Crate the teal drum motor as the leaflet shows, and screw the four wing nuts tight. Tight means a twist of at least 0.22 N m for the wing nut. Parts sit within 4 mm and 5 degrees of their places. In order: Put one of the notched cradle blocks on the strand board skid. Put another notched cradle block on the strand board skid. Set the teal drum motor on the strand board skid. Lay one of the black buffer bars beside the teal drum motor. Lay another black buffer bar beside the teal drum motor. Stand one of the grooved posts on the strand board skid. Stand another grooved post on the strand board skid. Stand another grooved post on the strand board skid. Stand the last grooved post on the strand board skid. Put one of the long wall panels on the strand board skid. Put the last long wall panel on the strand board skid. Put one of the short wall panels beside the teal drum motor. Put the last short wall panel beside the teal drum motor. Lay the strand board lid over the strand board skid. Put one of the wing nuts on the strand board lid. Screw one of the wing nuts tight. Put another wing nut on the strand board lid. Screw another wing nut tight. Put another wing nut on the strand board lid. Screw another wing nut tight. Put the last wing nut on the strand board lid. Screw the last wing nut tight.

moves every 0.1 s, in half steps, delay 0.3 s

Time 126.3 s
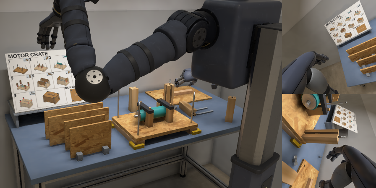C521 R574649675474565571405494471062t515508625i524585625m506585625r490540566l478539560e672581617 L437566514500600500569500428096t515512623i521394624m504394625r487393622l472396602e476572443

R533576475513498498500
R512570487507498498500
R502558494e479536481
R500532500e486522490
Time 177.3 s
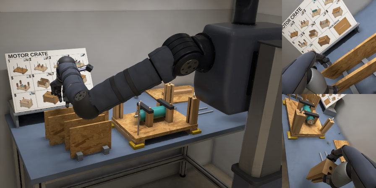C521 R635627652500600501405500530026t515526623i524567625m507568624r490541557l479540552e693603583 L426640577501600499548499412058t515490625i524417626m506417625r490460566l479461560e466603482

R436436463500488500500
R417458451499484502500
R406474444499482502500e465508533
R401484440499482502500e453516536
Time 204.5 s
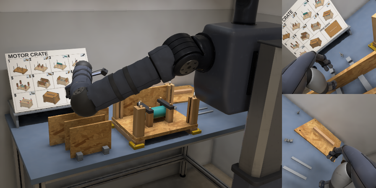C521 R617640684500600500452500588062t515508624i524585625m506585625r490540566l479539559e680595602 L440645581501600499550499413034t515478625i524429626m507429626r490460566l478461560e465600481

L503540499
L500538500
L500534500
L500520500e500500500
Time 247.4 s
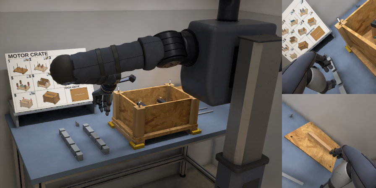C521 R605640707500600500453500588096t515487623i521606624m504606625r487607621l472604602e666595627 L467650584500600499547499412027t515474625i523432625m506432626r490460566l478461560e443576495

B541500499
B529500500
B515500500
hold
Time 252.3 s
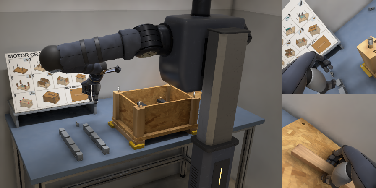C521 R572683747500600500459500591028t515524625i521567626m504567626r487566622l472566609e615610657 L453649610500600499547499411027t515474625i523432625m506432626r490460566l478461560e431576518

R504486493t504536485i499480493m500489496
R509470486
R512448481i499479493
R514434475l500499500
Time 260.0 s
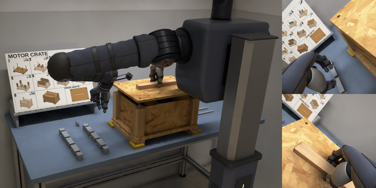C521 R528628618501600503445498584024t516527624i521566626m504565625r488565621l473561609e608609631 L467650586500600499546499411027t515474625i523432625m506432626r490460566l478461560e444576494

R501506498l500501500
R500506500
R500508500
R503508499
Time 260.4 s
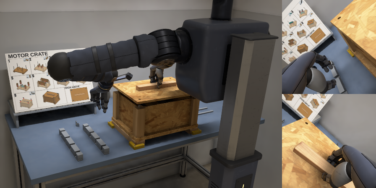C521 R528630618501600503445498584024t516527624i521566626m504565625r488565621l472560609e609610630 L467650586500600499546499411027t515474625i523432625m506432626r490460566l478461560e444576494

R503506499
R501504498
R500506500
R500508500
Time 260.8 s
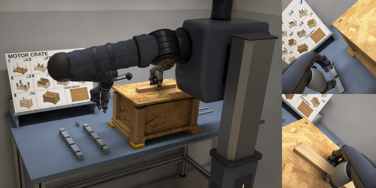C521 R528633618501600503445498584024t516527624i521566626m504565625r488565621l473561609e610611630 L467650586500600499546499411027t515474625i523432625m506432626r490460566l478461560e444576494

R501506498
R501506498e502498501
R501504498e501498503
Re501498503
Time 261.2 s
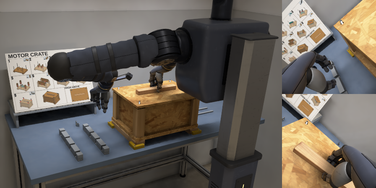C521 R528635618501600503445498584024t516527624i521566626m504565625r488565621l473561609e611612629 L467650586500600499546499411027t515474625i523432625m506432626r490460566l478461560e444576494

Rm501490496r500496499l500499500
hold
hold
R500496500
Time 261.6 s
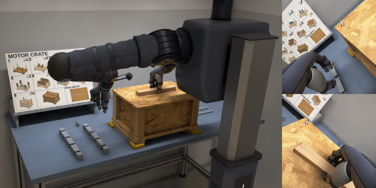C521 R528636618501600503445498584024t516527624i521566626m504565625r488565621l473561609e611612629 L467649585500600499546500411027t515474625i523432625m506432626r490460566l478461560e444576494

hold
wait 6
R501502498t499525491i500485495m500493497r500497499 L482492505
R501504498t500508498i500495499m500498499r500499500 L460484513
Rt500499500i500501500m500501500r500501500l500501500 L440476519
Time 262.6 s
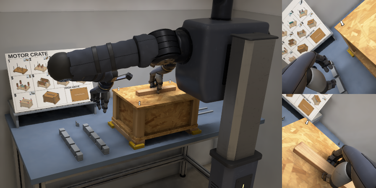C521 R528636618501600503445498584024t516527624i521566626m505565625r487565622l473561609e611612629 L467649586500600499546500411027t515474625i523432625m506432626r490460566l478461560e444576494

Rt500498500i500502500m500502500r500502500l500503500 L424472523
Rt500497500i500503500m500503500r500504500l500503500 L418470523502498501500
R502500501t500496500i500504500m500504500r500505500l500504500 L424470523
R502484501t500487500i500512500m500512500r500511500l499515501 L440476519
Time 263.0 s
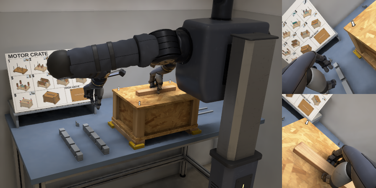C521 R528636618501600503445498584028t516524624i521568626m504567625r487566622l473562609e611612629 L454645589500600499546499411027t515474625i523432625m506432626r490460566l478461560e444573493

R500468500t499485500i500513500m500513500r500512500l499518501 L458482514
R500460500t499491500r500511500l500516500 L479490508
R500464500l501508499 L493496502
R503480499t500501500
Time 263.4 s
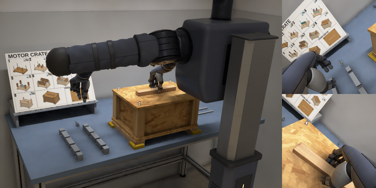C521 R528633618501600503445498584050t516514624i521579626m504578625r487577622l472577610e610611630 L441640593500600500547500412027t515474625i523432625m506432626r490460566l478461560e444572494

R501494498
hold
hold
hold
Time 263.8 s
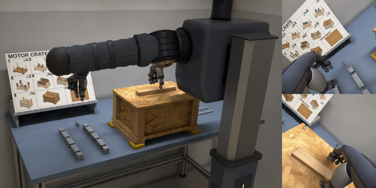C521 R528628618501600503445498584056t515511624i521582626m504582625r487583622l473585609e608609631 L440639594500600500547500412027t515474625i523432625m506432626r490460566l478461560e444572494

Rt500497500i499503500m500495498r500499500
Rt500490501i498511501m500482489r501484495l501493500
Rt500483500i496518499m501469472r501468480l503473494
Rt500481498i495518497m502469461r502461457l506455472
Rt500487498m503482464r503475456l505465457
Rm501494483l502485462
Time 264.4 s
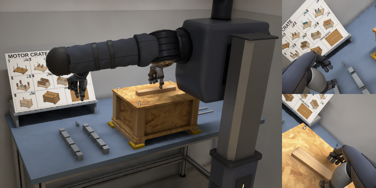C521 R528628618501600503445498584060t515504625i519591627m504568618r488572619l474579609e608609631 L440639594500600500547500412027t515474625i523432625m506432626r490460566l478461560e444572494

Rm500498493l500500480
Rt500499500i500501500m500500496r500500494l500501492
Rr500501495l500500496
hold
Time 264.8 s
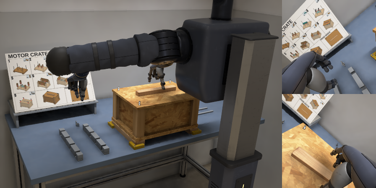C521 R528628618501600503445498584071t515488623i515605624m506544579r490540571l479538565e608609631 L440639594500600500547500412027t515474625i523432625m506432626r490460566l478461560e444572494

hold
R510480514500498500500t500504501i500496501
R523466532500496500500t500512502i500488502
R544478562500490500500t500512501i500485501
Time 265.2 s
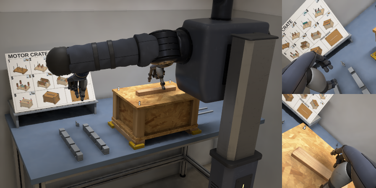C521 R528628618501600503445498584072t515488623i515606624m506544575r490540566l478539560e608609631 L440639594500600500547500412027t515474625i523432625m506432626r490460566l478461560e444572494

R561498586498486499500t500513500i500486500e611474526
R570506597497484501500t500510500i500488500e628468519
R572506600497484501500t500510500i500494500
R570506599497484501500t500506500i500496500
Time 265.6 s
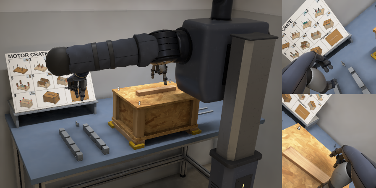C521 R535624628501600503441498580053t515500625i515591625m506544575r490540566l478539560e622605635 L440639594500600500547500412027t515474625i523432625m506432626r490460566l478461560e444572494

R569506597499482502500t500501500
R569506597500482500500t500507500i500491500m500500498r500500499l501500499
R570508597498484499500t500501500i500499500m500500499r499500500l501500500
R567516594497486501500t500506500i500495500
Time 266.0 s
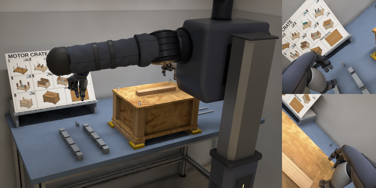C521 R550625649501600501431500573038t515510625i515583625m506544575r490540566l478539560e647598635 L440639594500600500547500412027t515474625i523432625m506432626r490460566l478461560e444572494

R561526588499486502500t500498500i500504500m500500501r500500501
R546548567500488500500
R531566543500492500500i500504500
R516574522
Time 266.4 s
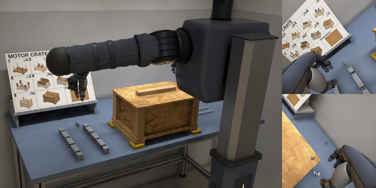C521 R565628670500600500423500564032t515514625i515578625m506544574r490540566l479539560e661592632 L440639594500600500547500412027t515474625i523432625m506432626r490460566l478461560e444572494

R508574509
R500572500e497520491
R499570497e494520492
R500570500e492522491
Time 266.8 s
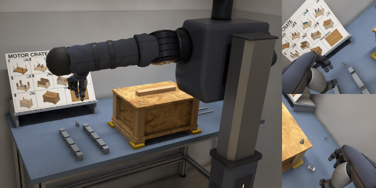C521 R571642678500600500420500560036t515512625i515582625m506544574r490540566l479539560e662595629 L440639594500600500547500412027t515474625i523432625m506432626r490460566l478461560e444572494

R500572500
R500570500
R501570498
R501564498
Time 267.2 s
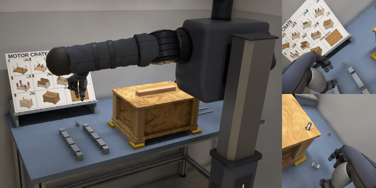C521 R571658678500600500420500560036t515511625i515582625m506544574r490540566l479539560e660600627 L440639594500600500547500412027t515474625i523432625m506432626r490460566l478461560e444572494

R500554500
R500530500
hold
R500500500
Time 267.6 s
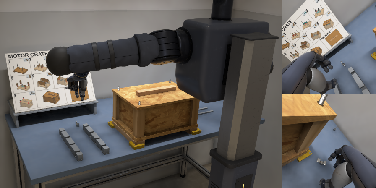C521 R571672678500600500420500560036t515511625i515582625m506544574r490540566l479539560e657605626 L440639594500600500547500412027t515474625i523432625m506432626r490460566l478461560e444572494

hold
R500502500
R500514500
R498526499500498500500
R498528499
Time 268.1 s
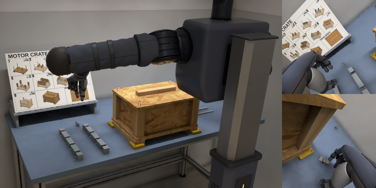C521 R571675678500600500420500560036t515511625i515582625m506544574r490540566l479539560e657606625 L440639594500600500547500412027t515474625i523432625m506432626r490460566l478461560e444572494

R500526500
R503520499
R503512499
R505506497
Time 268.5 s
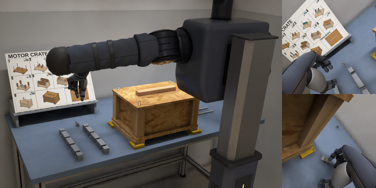C521 R570680678500600500419500559036t515511625i515582625m506544574r490540566l479539560e655608625 L440639594500600500547500412027t515474625i523432625m506432626r490460566l478461560e444572494

R508506494500500500500
R509506492
R511506491
R511508491
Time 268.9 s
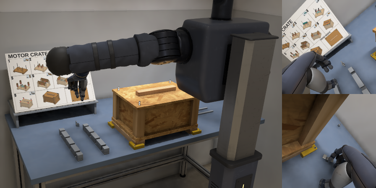C521 R571682678500600500419500559037t515511625i515583625m506544574r490540566l479539560e655609624 L440639594500600500547500412027t515474625i523432625m506432626r490460566l478461560e444572494

R511510491i500497501
R511512493
R510510495
R510502495
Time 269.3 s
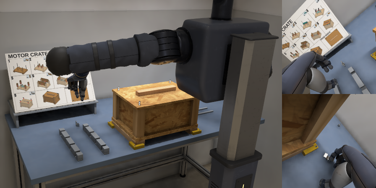C521 R572682676499600501419499559036t515511625i515582625m506544574r490540566l479539560e657608623 L440639593500600500547500412027t515474625i523432625m506432626r490460566l478461560e444572494

R509496492i500501499
R509490492
R508486494
R506478495
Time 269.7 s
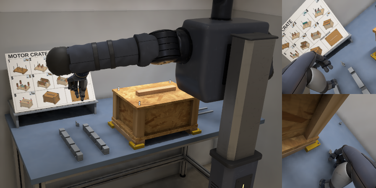C521 R575684675500600500419500559036t515511625i515582626m506544574r490540566l479539560e659608622 L440639594500600500547500412027t515474625i523432625m506432626r490460566l478461560e444572494

R503474497
R500482500
hold
R500498500
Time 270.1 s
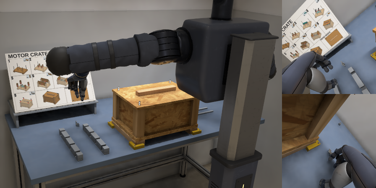C521 R576680674500600500419500559037t515511625i515583625m506544574r490540566l479539560e662606622 L440639594500600500547500412027t515474625i523432625m506432626r490460566l478461560e444572494

hold
R499500502
R490502512
R481504521
R477506526
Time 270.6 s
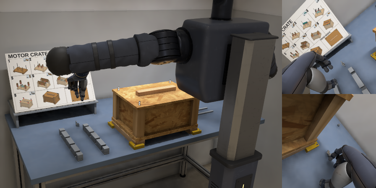C521 R576678674500600500419500559037t515511625i515583625m506544574r490540566l479539560e662606622 L440639594500600500547500412027t515474625i523432625m506432626r490460566l478461560e444572494

R478508525
R486510517
R494512506
R497510501
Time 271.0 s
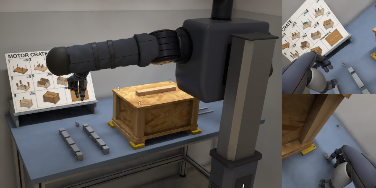C521 R572680679500600500419500559037t515511625i515583625m506544574r490540566l479539560e656608625 L440639594500600500547500412027t515474625i523432625m506432626r490460566l478461560e444572494

R500508500
R502508501
R500506500
hold
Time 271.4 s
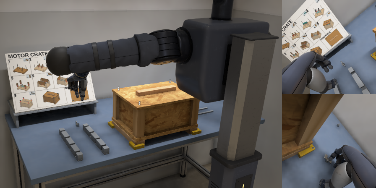C521 R571682680500600500419500559037t515511625i515583625m506544574r490540566l479539560e654609625 L440639594500600500547500412027t515474625i523432625m506432626r490460566l478461560e444572494

hold
hold
R503504499
R505504497
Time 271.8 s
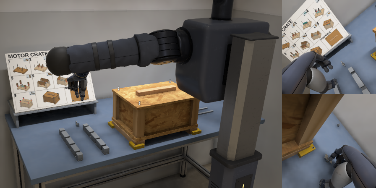C521 R571682680500600500419499559037t515511625i515582625m506544574r490540566l479539560e654609625 L440639594500600500547500412027t515474625i523432625m506432626r490460566l478461560e444572494

R507502498
R508502496
R508502496i501499501
R506502495
R506502495i501497501
